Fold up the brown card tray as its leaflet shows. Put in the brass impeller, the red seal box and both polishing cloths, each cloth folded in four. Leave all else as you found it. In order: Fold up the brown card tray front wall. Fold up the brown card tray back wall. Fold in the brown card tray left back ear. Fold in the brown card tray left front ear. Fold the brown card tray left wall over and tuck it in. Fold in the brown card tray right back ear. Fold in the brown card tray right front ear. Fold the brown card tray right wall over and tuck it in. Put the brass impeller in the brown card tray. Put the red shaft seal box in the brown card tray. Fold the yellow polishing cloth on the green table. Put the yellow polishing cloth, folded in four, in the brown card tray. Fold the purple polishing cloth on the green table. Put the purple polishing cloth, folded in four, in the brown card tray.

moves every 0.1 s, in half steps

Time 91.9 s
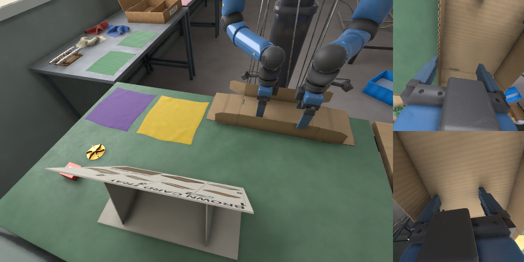C550 R557643398500600501467501405093e531580472 L586631370500600499532501595094e641582425

L510510529
L510514529
L511518527
L508520523
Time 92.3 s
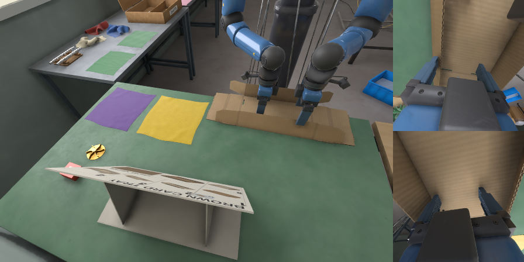C550 R557643398500600501467501405093e531580472 L587634376500600499532501595094e646581429

L508520519
L506518515
L505518511
hold
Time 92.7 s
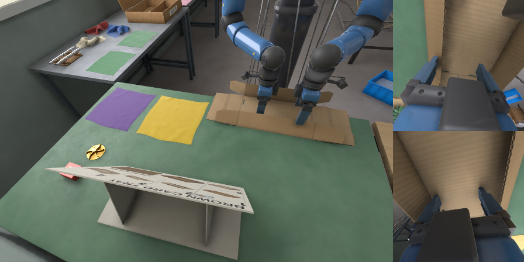C550 R557643398500600501467501405093e531580472 L588635377499600498531502595094e648581431

hold
hold
hold
hold
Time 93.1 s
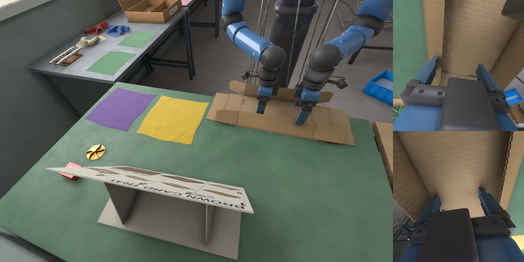C550 R557643398500600501467501405093e531580472 L588636378499600498531502595094e648581431

hold
hold
hold
hold
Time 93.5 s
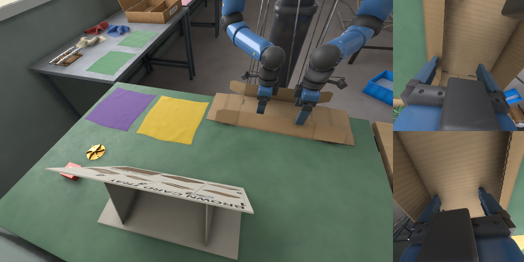C550 R557643398500600501467501406093e531580472 L588636378499600498531502595094e648581431

hold
hold
L503510505
L502512506
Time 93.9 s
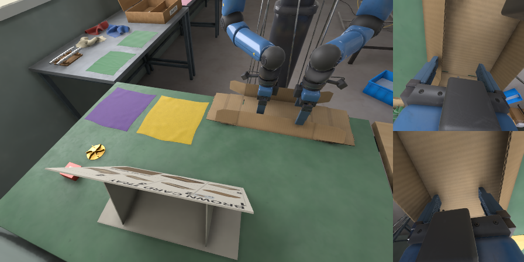C550 R557643398500600501467501406093e531580472 L588636378499600498531502595094e648581431

L503514508
L504518509
R499532503 L504520509
L499500496503500498500
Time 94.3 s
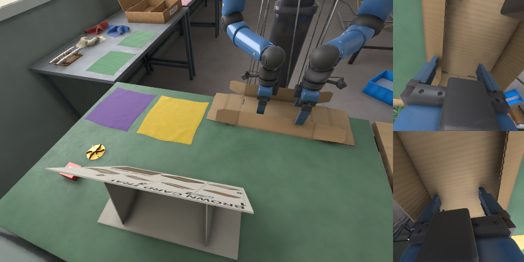C550 R557644398500600501467501406093e531580472 L588636378499600497531503595094e649581432

L499498496
hold
hold
hold
L501506502
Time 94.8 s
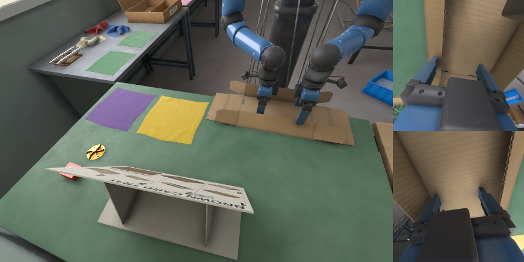C550 R557644398500600501467501406093e531580472 L588636378499600497531503595094e648581431

L501504502508502497500
L499498496511504498500
L497490485511502498500
L492486474508502497500
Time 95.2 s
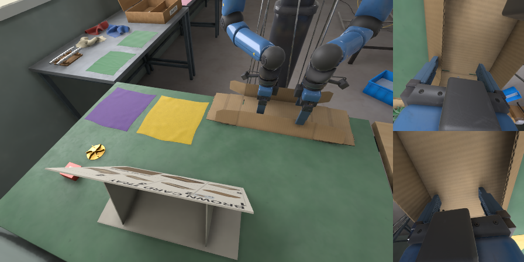C550 R557644398500600501467501406093e531580472 L588634376500600501532499595094e646581429

L487486463
L485488452
L487488448
L492484450
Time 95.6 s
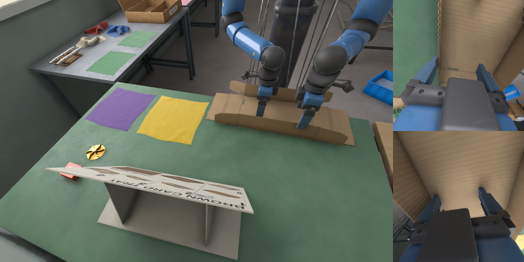C550 R557644398500600501467501406093e531580472 L585631368501600503533497594094e639582423

L502478453
L513476455
L523478455502500499484
L527488455
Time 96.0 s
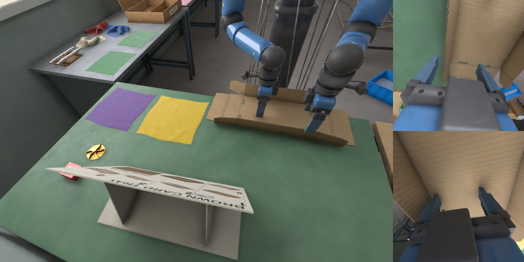C550 R557644398500600501467501406093e531580472 L588625359501600503533496594094e636582418

L529496454500500500468
L531500453
L530502451500500500460
L530502451500500500470
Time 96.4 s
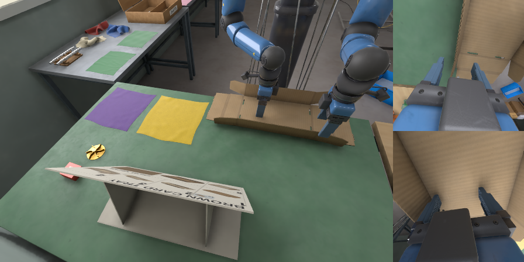C550 R557644398500600501467501406093e531580472 L595624350501600503533497594061e634581415

L528504452500500500466
L529508454
L529512454501500497476
L527518455
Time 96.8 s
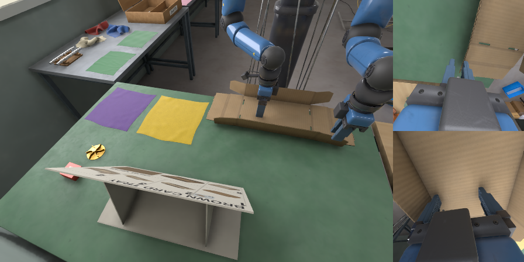C550 R557644398500600501467501406093e531580472 L602625341501600503533496594013e633581410

L524524457500500500487
L516534467
L508542480
L503546486
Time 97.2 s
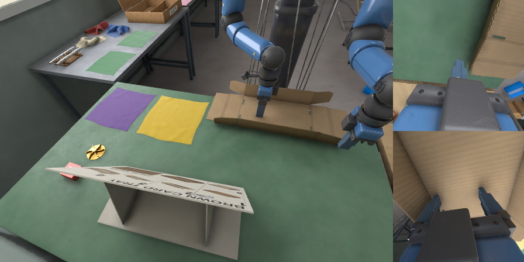C550 R557644398500600501467501406093e531580472 L607632334501600503533496594000e633580407

L499542491
L497536495
L498526497
L499514496
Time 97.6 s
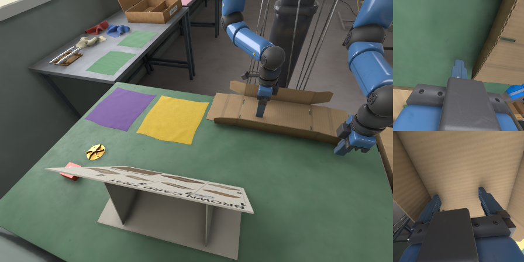C550 R557644398500600501467501406093e531580472 L607639334501600503533497594000e633580406

hold
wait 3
L497504495
L496506491
hold
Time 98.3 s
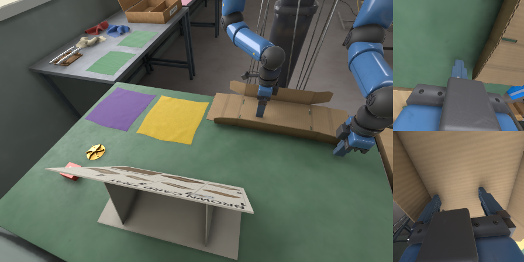C550 R557644398500600501467501406093e531580472 L606640333501600503533497594000e633580406

hold
hold
L498504518498498501500
L498506540494498502500
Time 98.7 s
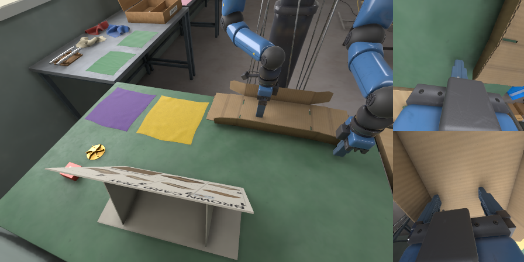C550 R557644398500600501467501406093e531580472 L606640335501600502533497595000e633580408

L508506540
L519504531
L521504531
L517504539
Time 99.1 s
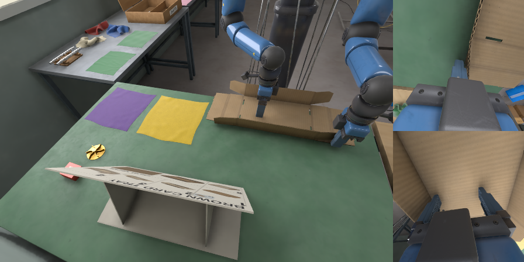C550 R557644398500600501467501406093e531580472 L609640344500600500532500595000e637582418

L508504548
L496504551
L481504551
L470502549
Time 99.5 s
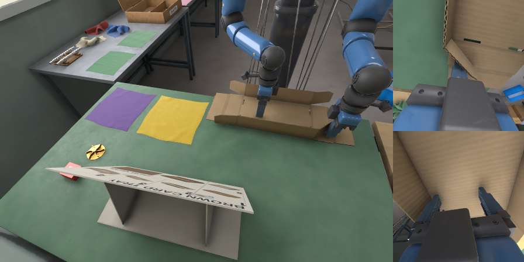C550 R557644398500600501467501406093e531580472 L609640356500600500532500595000e641582428

L463502542
L456504532
L455506523
L458506516
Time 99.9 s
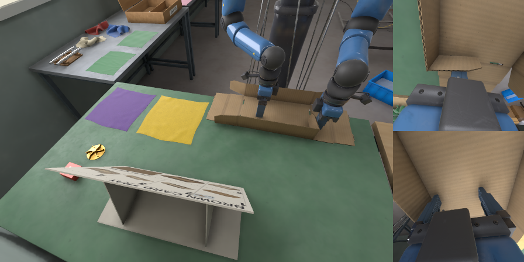C550 R557644398500600501467501406093e531580472 L600641364500600500532500595000e644581430

L458504506
L457504500
L458504495
L459506489
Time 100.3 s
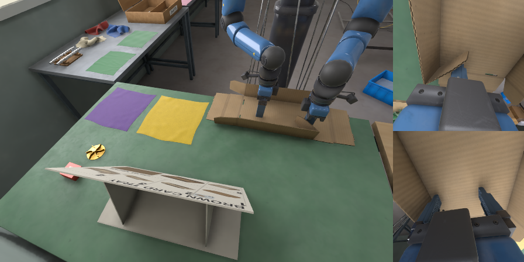C550 R557644398500600501467501406093e531580472 L591641366500600500532500595000e642582427

L464504483
L472502483
L480502485
L487502487
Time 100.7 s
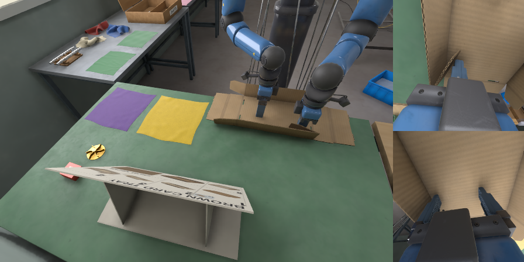C550 R557644398500600501467501406093e531580472 L585642363500600500532500595000e638582422

hold
L497502495
hold
hold
L511502502
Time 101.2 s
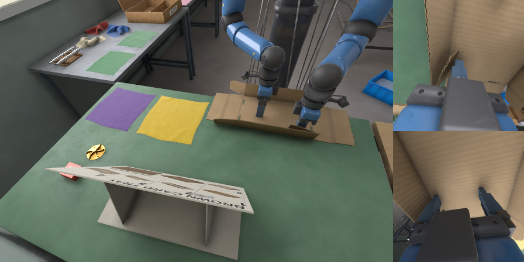C550 R557644398500600501467501406093e531580472 L585641363500600500532500595000e638582421

L526502509
L538502510
L545500506
L547500497
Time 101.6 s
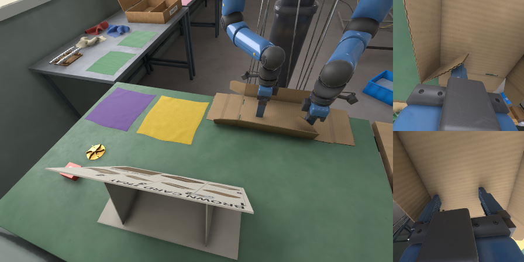C550 R557644398500600501467501406093e531580472 L594641366500600500532500595000e642582427

L547500490
L544500480
L541500472
L542500462
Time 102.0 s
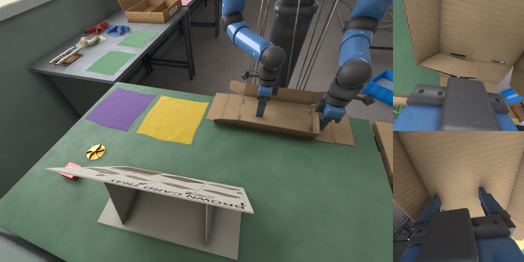C550 R557644398500600501467501406093e531580472 L604641362500600500532500595000e643581431

L540502456
L523502470
L508502487
L499502496
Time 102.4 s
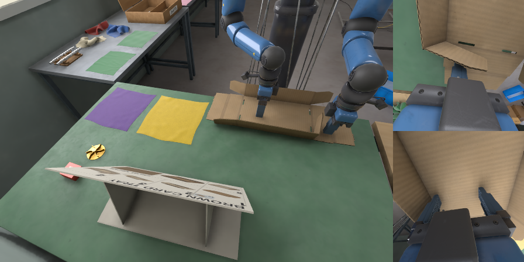C550 R557644398500600501467501406093e531580472 L609640357500600500532500595000e642582429

hold
hold
hold
L504496509
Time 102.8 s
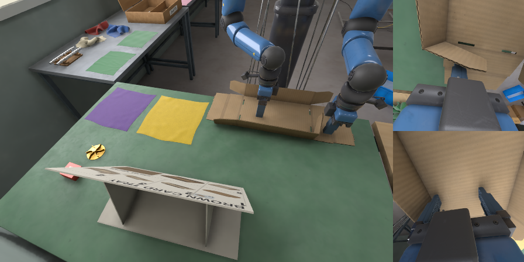C550 R557644398500600501467501406093e531580472 L608640358500600500532500595000e642582429

L511490524
L517484539
L521478549
L525474558
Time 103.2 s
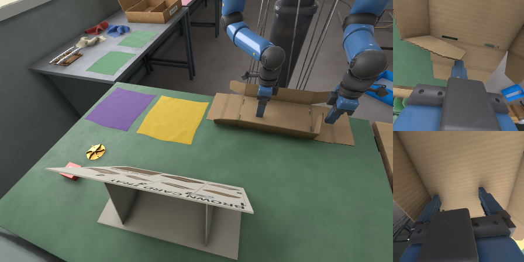C550 R557644398500600501467501406093e531580472 L613636368500600500532500595000e646580438

L526472564
L527470569
L525468570
L524470568
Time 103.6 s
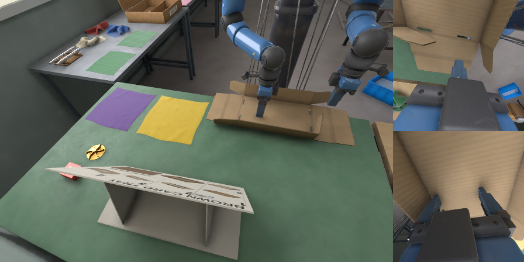C550 R557644398500600501467501406093e531580472 L619628384500600500532500595000e654575453

L523474569
L522486572
L520500573
L518516565
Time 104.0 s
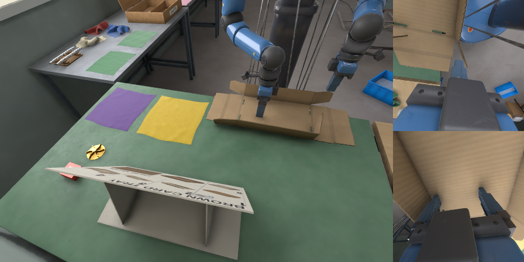C550 R557644398500600501467501406093e531580472 L623626401500600500532500595000e667566465

L515530550
L509548530
L502558511
L500554500
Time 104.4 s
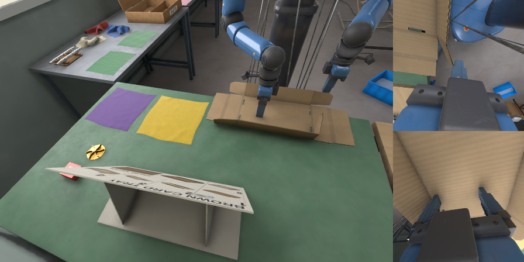C550 R557644398500600500467500406094e531580472 L626636409501600501532499595000e677561467

L491544487
L493526464
L495510443
L494502434
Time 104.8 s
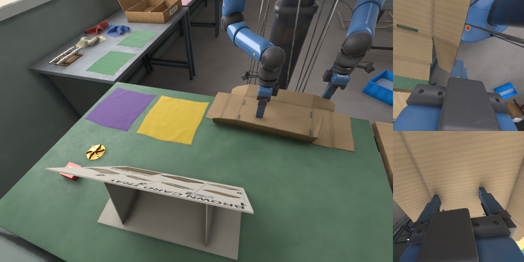C550 R557644397500600500466500406094e531580472 L627641403501600502532498595000e668564469

R501534512 L493500432
R499502496500500500500 L499502496500500500500
hold
R499502496500500500500
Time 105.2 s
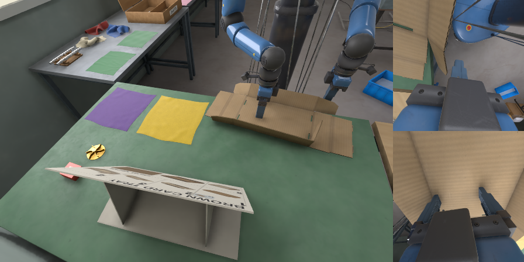C550 R557644397500600500466500406094e531580472 L627641401501600502532498595000e664565469

hold
L498498497
hold
hold
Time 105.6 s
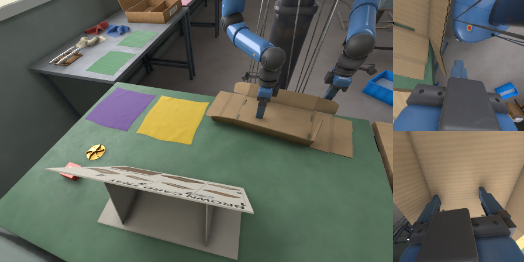C550 R557644396500600500466500406094e531581472 L627641401501600502532498595000e664565469

R498500501 L498500501
R498494497 L491496504500506500500
R494490487500502500500 L481490508500512500500
R485492471500508500500 L466482514498518501500
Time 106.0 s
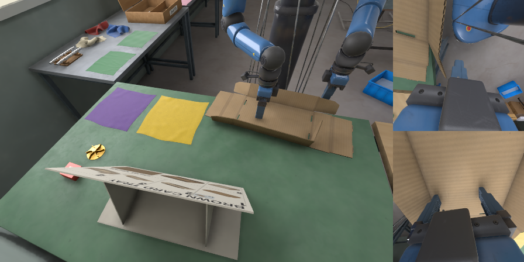C550 R556642394500600500465500407094e532581471 L624639402501600501538499593000e668565466

R479498459502512499500 L451476516498522501500
R476500454503514501500 L436478516498514501500
R474502455503514501500 L427482513
R481508469500510500500 L439488513
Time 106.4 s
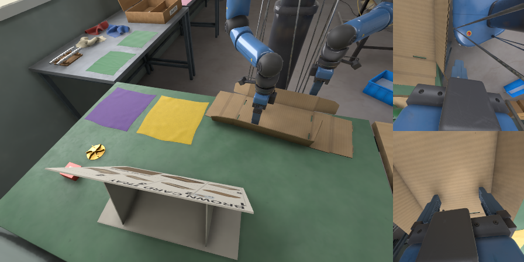C550 R551642385501600502455502411094e535582463 L610634405500600500545500589000e679569448

R492514484 L456492510
R497510495 L477496508
R500506500
hold
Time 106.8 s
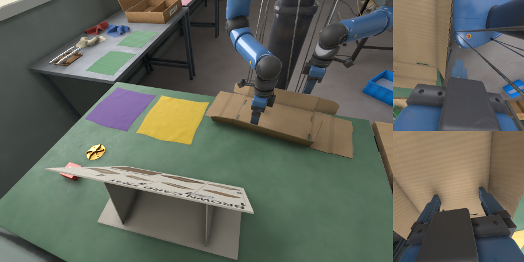C550 R550643383500600500455500411094e536582461 L606633407500600500545500589000e678571441

hold
hold
L499500498
L500498500
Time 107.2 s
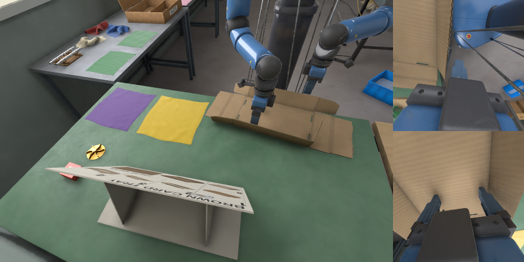C550 R550644383500600500454500411094e536582461 L606633407500600500545500589000e677571441

hold
hold
L500500500
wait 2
R501508502
R501512502
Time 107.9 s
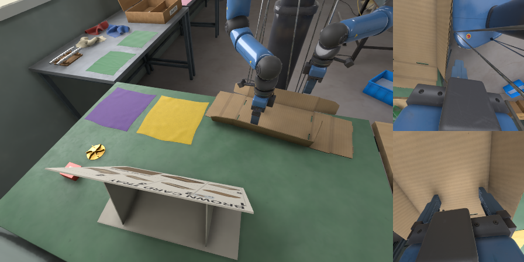C550 R550644383500600500454500411094e536582461 L606633407500600500545500589000e678571441

R501518502
R501522502
R499524503
hold
hold
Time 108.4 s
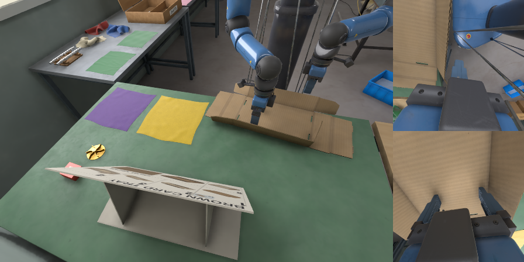C550 R550644383500600500454500411094e536582461 L606633407500600500545500589000e678571441

hold
L489494481
L478488464
L476488461
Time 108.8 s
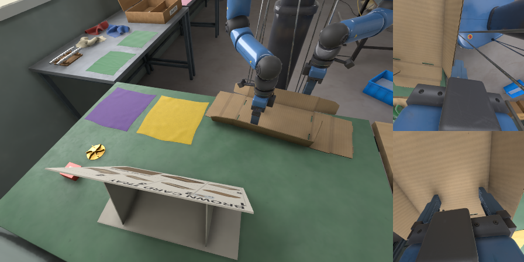C550 R550644383500600500454500411094e536582461 L603632403500600500545500589000e674573442

R501526502 L479490466
L480496463
L479500459
L480504460
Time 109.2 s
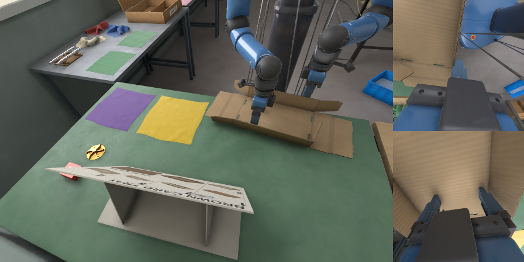C550 R550644383500600500454500411094e536582461 L599631395500600500545500589000e665576441

L483508464
R499524503 L482512466
L484516470
L488520475
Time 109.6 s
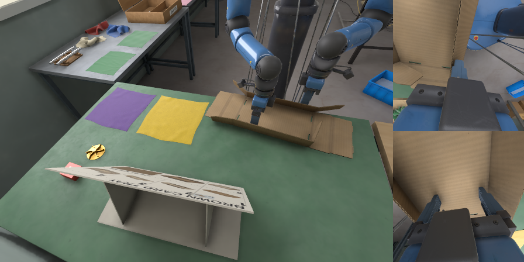C550 R550644383500600500454500411094e536582461 L596633389500600500545500589000e659578438

L490522478
L492520484
L495516489
L496512493
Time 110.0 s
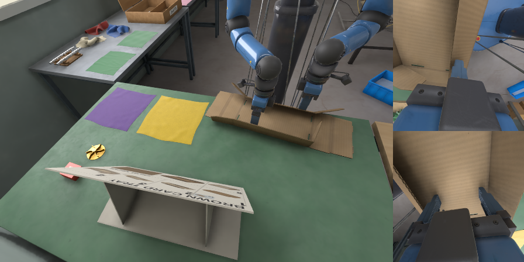C550 R550644383500600500454500411094e536582461 L595636386500600500545500589000e656579437

L498510497
hold
hold
hold
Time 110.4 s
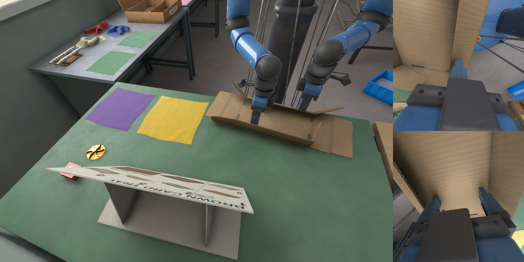C550 R550644383500600500454500411094e536582461 L595636386500600499545500589000e656579437

hold
hold
hold
hold
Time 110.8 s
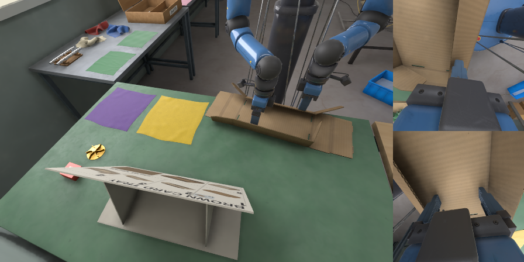C550 R550644383500600500454500411094e536582461 L595636386500600499545500589000e656579437

L500502500
L506492508
L514480517
L517476525
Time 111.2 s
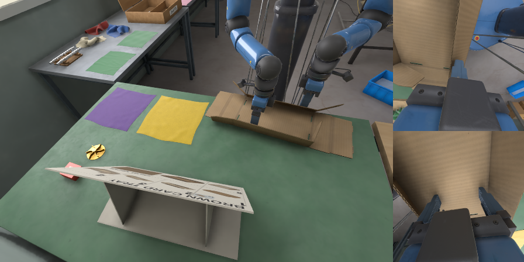C550 R550644383500600500454500411094e536582461 L596633389500600500545500589000e658578438

L517480529
L519486531
L521492531
L526500531
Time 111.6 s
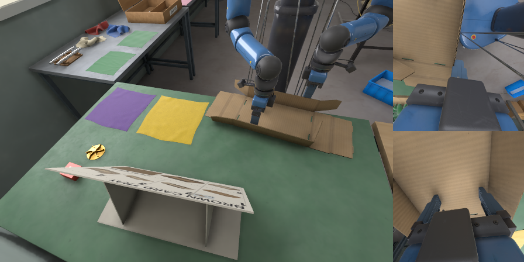C550 R550644383500600500454500411094e536582461 L601630396500600500545500589000e665576441

L532508529
L537516526
L537524523
L534532515
